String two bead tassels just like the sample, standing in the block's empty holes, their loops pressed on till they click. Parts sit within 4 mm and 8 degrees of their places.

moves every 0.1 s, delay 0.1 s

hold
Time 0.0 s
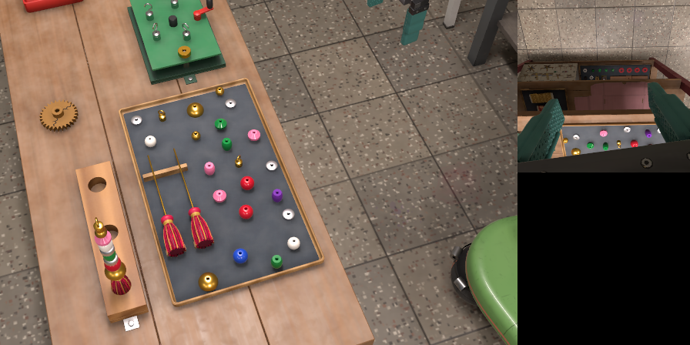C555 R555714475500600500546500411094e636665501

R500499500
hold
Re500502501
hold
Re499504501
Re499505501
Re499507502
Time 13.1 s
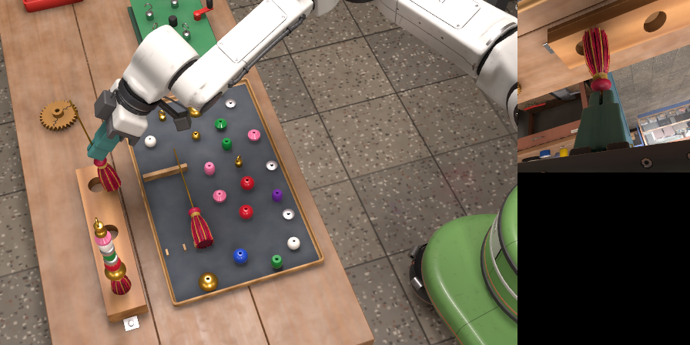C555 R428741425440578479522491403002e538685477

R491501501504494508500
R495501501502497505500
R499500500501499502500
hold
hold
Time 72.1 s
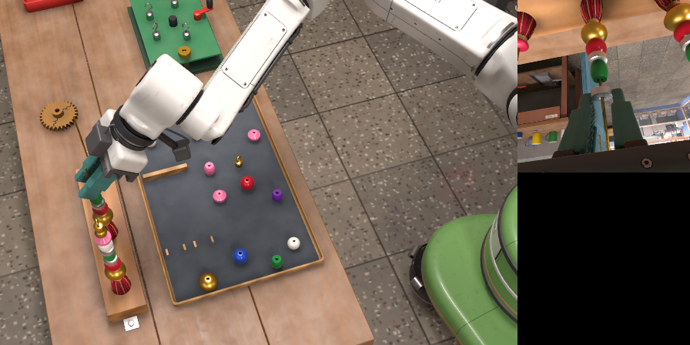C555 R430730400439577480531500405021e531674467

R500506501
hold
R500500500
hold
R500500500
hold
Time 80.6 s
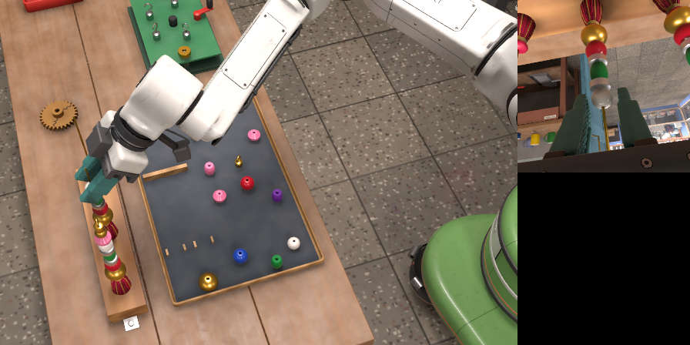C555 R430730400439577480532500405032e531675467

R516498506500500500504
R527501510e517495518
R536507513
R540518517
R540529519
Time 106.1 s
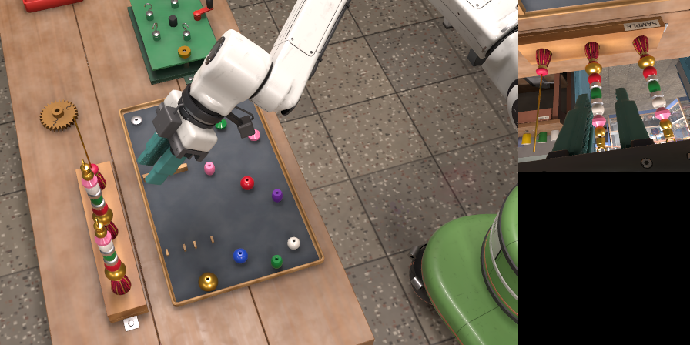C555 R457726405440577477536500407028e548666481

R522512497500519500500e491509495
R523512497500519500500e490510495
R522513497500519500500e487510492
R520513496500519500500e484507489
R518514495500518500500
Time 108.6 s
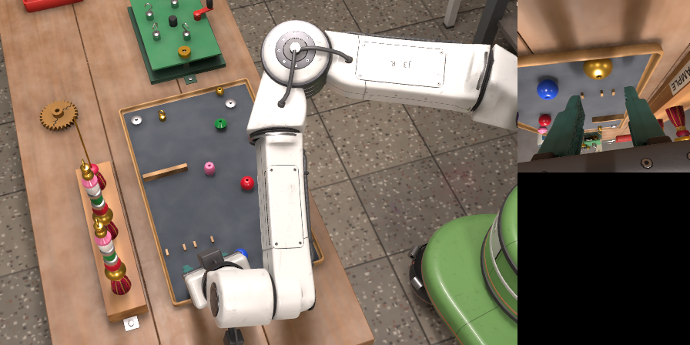C555 R475762383472576558410500457046e511687427

R500506500
R500513501
R501516501
R501515500
R500510500
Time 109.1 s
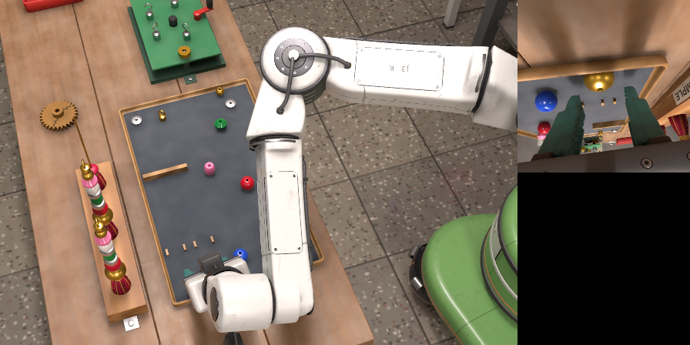C555 R475768383472576558410500457046e511691426

R500504500499500500484
R500502500
R500501500500500500500
hold
hold
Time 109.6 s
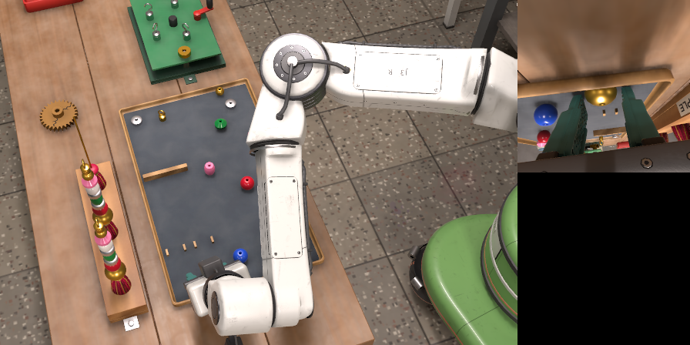C555 R475770383472577558410500457036e511692426

hold
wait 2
R500492500
R500483501
R497474504500498500500
R494469507500495500500
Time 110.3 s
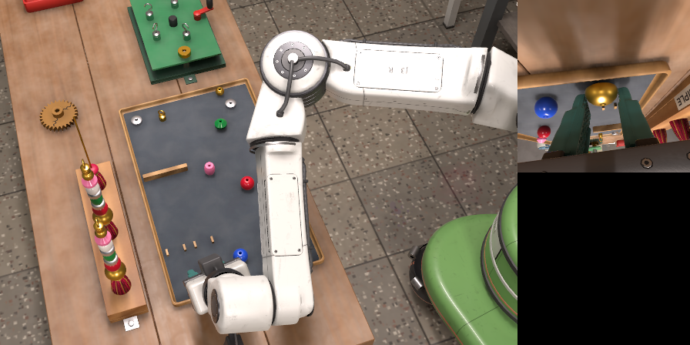C555 R475767383472577558410500457033e511690427

R489469513500490500500
R484473518500484500500
R481475521500481500500e512476531
R480476521500481500500e514475530
R480477522500481500500e516476530
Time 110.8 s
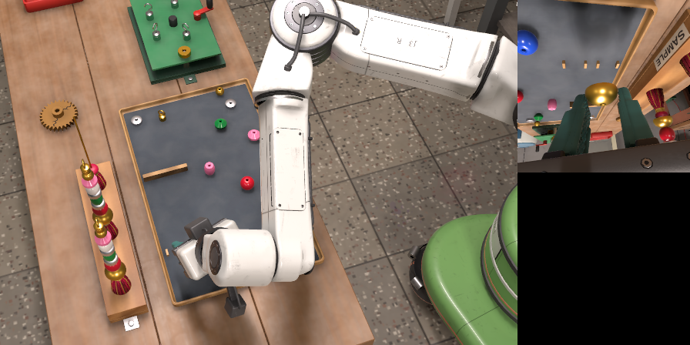C555 R468752391460577550422500438033e515679439

R480476522500481500500
R481477522500481500500
R481476521500481500500
R481476522500481500500e523483530
R480476521500481500500e524484529
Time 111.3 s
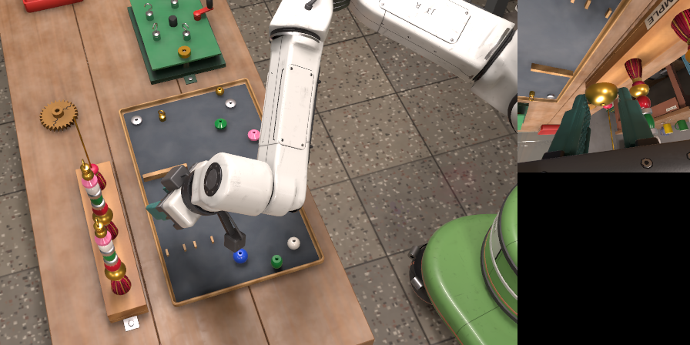C555 R458740402445577534448500415033e525668456

R481477521500481500500e525486527
R481477521500481501500
R482476521500481501500e523502527
R482476521500481500500e522505526
R482477521500481500500e520499520
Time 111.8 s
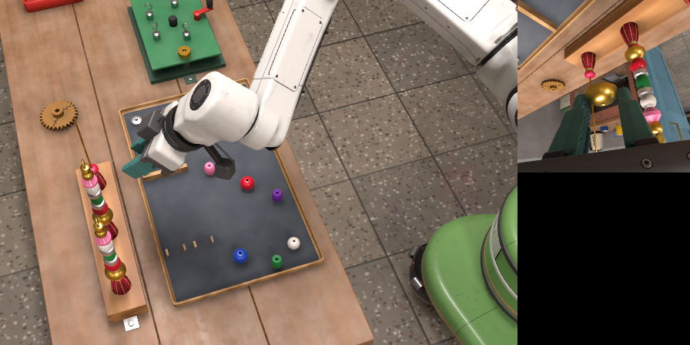C555 R447727413437576513481500402033e538663470

R482477521500481500500e518492514
R482478521500481500500e515495511
R482478519500481500500e509506510
R480482514500481500500e502509505
R478486509500483500500
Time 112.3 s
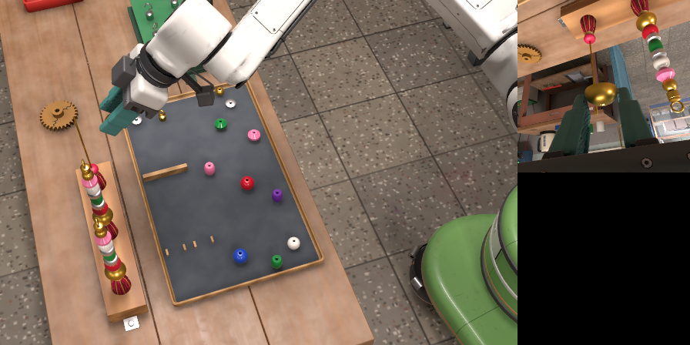C555 R438715424437577490516500401033e546662478

R474491504500490500500
R473496500
R476500497
R483501496
R491501498
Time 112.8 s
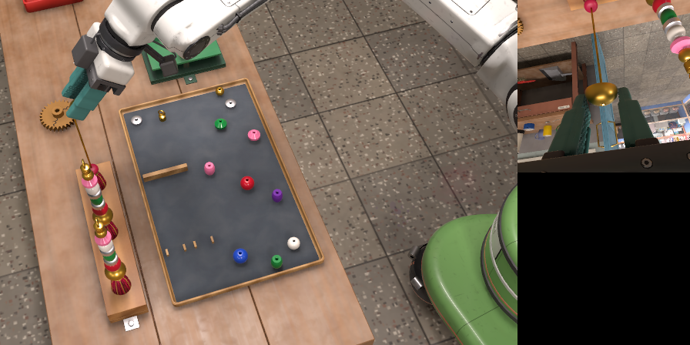C555 R424711426439577480531499405033e539666473

R497500499
hold
hold
R500504499e500498499
R500507499
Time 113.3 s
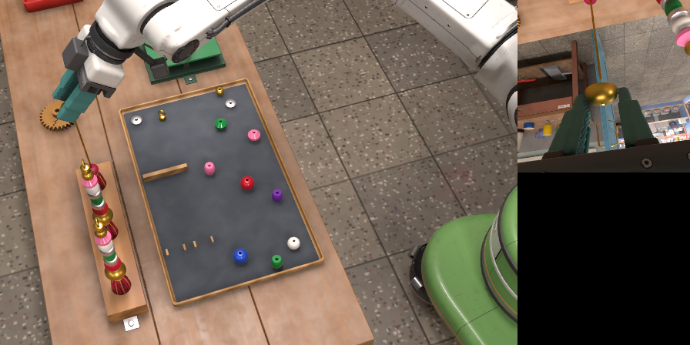C555 R422712425439577480531500405033e537667472

R500509499
R500509500
R500510500
R500512500
R500521500
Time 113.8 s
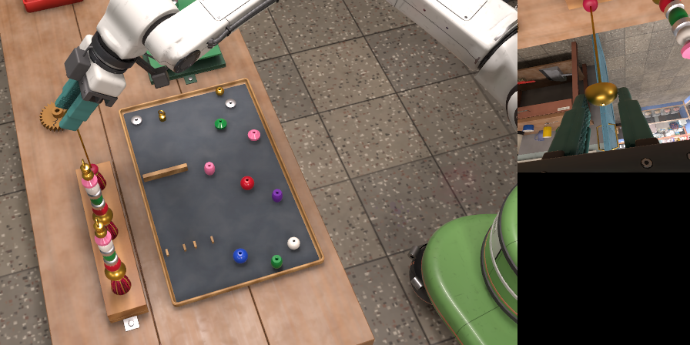C555 R422717425439577480531500405033e536669472

R500530500e498514502
R501538500
R501539500
R500541500
R500539500e497523500
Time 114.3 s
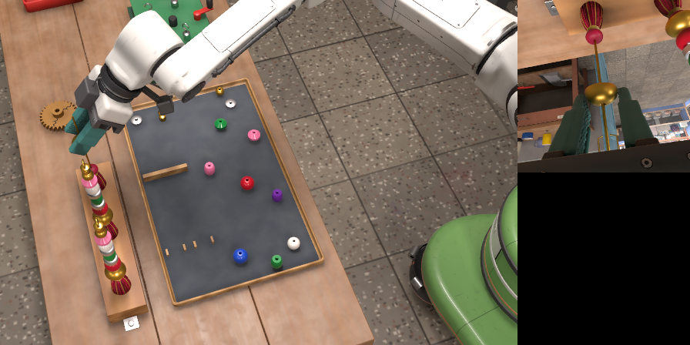C555 R422735425439577480531500405033e535678473

R500532500e499517500
R500524500
R500517500
R500511500500500500511
R501506500
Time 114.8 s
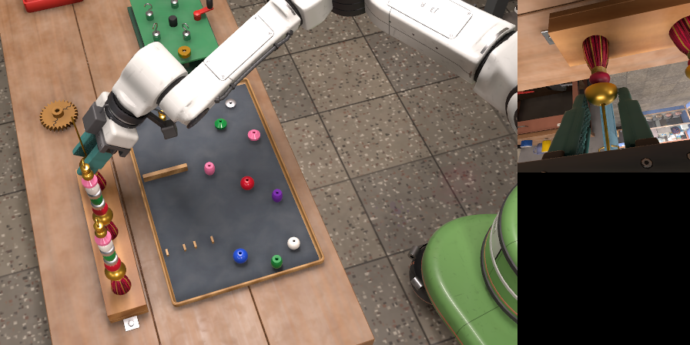C555 R422749425439577480531500405033e534688473

hold
hold
hold
hold
hold
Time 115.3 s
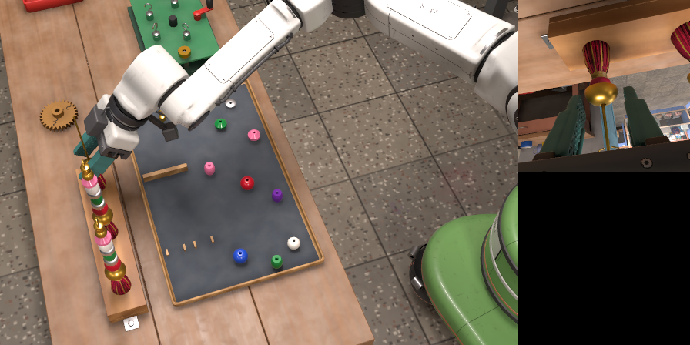C555 R422750425439577480531500405044e534689473

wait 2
R507499502
R515498505500500500494
R526497508
R535499508e526496524
R544503505
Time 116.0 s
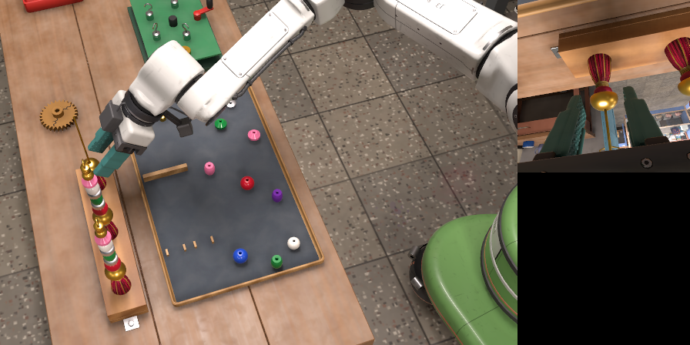C555 R430749427439577480531500405039e539689478

R549508502
R551513501
R551513500e537514522
R552513500e535512519
R552512500
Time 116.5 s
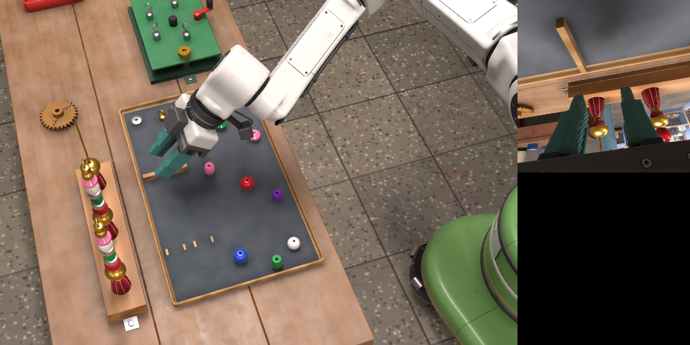C555 R456754429439576480531500405038e557693491

R552513500
R551511500
R546512500500499500500e537514510
R540510499e532511507
R530508500e524509504
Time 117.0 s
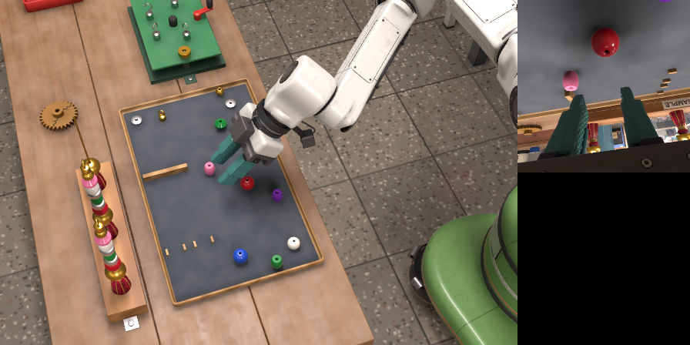C555 R483760429439576480531500405038e578702499

R520506500e515505502
R509502500e507502501
hold
hold
hold
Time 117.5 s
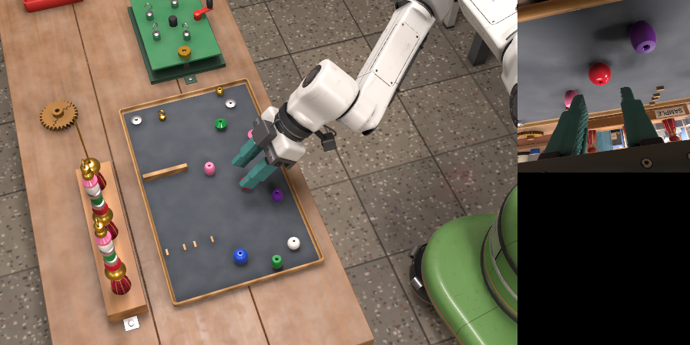C555 R490762429439576480531500405038e586705500

R500507500
R500514500
R500517500
R500515500
R500510500
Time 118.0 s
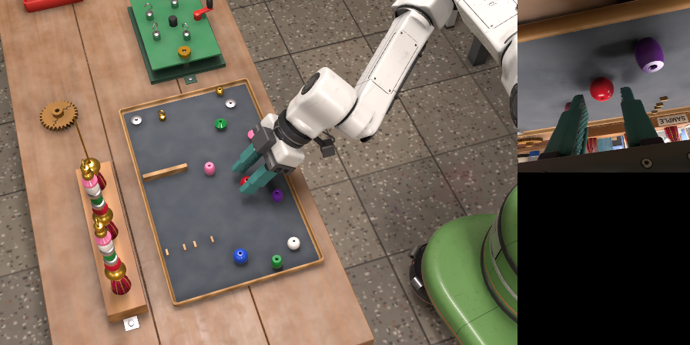C555 R490768429439577480532500405038e586709499

R500505500501500500484
R501502500
R501501500
hold
hold
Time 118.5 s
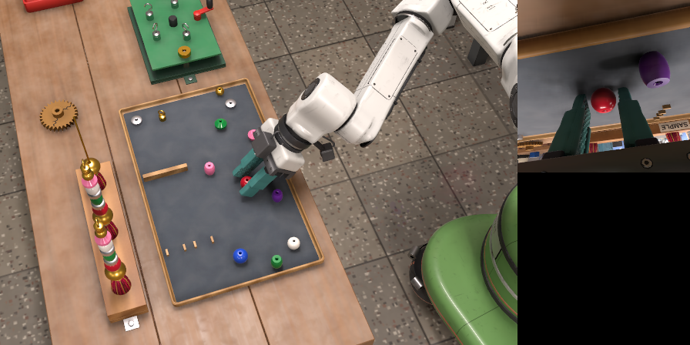C555 R490770429439577480532501405026e586712499

hold
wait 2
R500493500
R499485500
R495474499e492474504
R489465500
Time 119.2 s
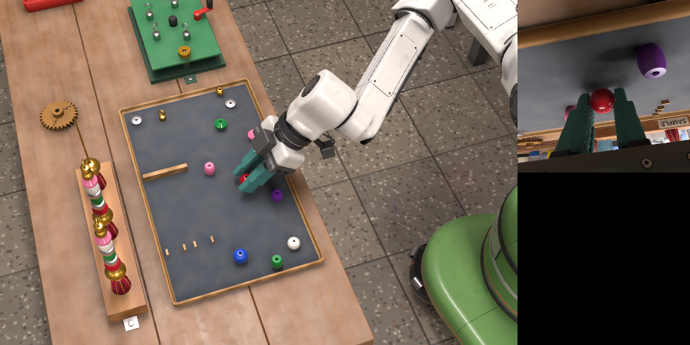C555 R490767429439577480532501405025e586710499

R478462500
R468463500
R463464500
R462464501e472463491
R461464501e472463488
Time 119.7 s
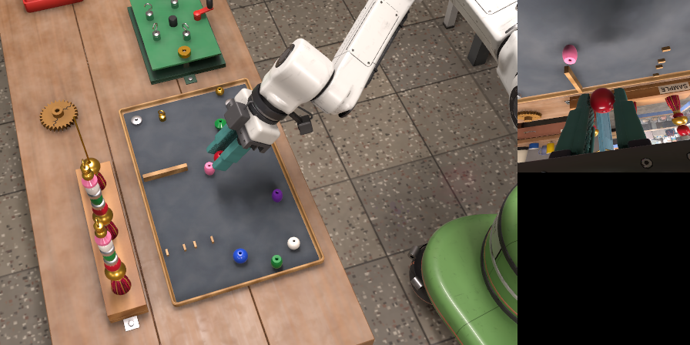C555 R477749429439577480532501405025e574691499

R461464501e473466486
R461465501e475469485
R461465501e476470483
R461465500e477473482
R461464500e477476481
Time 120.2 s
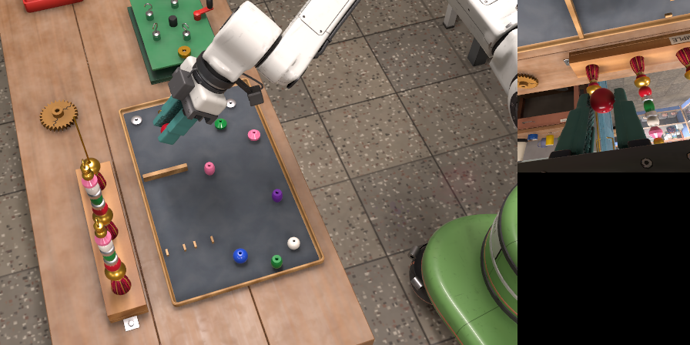C555 R454728429439577480532500405025e558670489

R461466500e476482480
R462469500e476486479
R465478498e477492480
R468485496e477498481
R471493495e478502482
